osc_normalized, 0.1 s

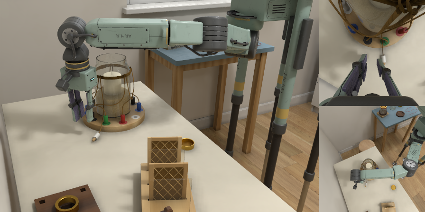R 837 114 69, -4 -4 -100, -69 72 -1, 26. Base. Camera 966 988 522, -35 -83 -44, -92 38 2

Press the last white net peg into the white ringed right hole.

[-0.044, 0.027, -0.029, 0.022, -0.018, 0.069, 0.56, 0.000, 0.000, 0.000]
